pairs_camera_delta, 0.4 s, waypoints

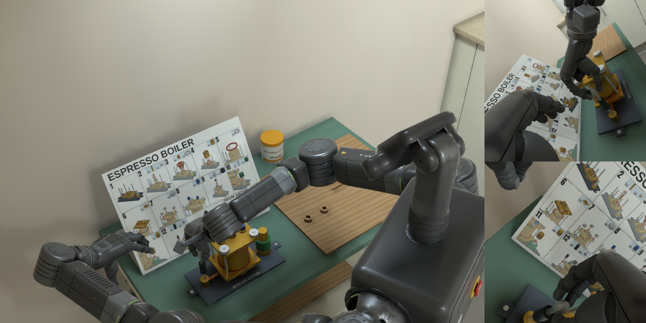R -104 233 1481, 7 75 66, -57 -52 64, 13, tips 13 32 124, 24 60 125, 5 61 125, -10 43 56, -22 42 51. L -257 247 1363, 24 56 79, -60 73 -34, 96, tips 15 12 123, 21 -106 124, 4 -106 125, -13 -107 122, -28 -104 102. Base. Camera 1281, -6 -75 -66

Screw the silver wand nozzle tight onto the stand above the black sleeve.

R: position x=+1 y=-2 z=+0 rotation rx=-3.2 ry=-37.2 rz=-32.5 grip=+7 thumb thumb_x=+2 thumb_y=-4 thumb_z=+0 index index_x=-1 index_y=+4 index_z=+0 middle middle_x=+1 middle_y=+4 middle_z=+0 ring ring_x=+0 ring_y=-3 ring_z=+8 little little_x=+0 little_y=-2 little_z=+7 | L: position x=+0 y=+0 z=+0 | base forward=+0 left=+0 turn_left=+0.0
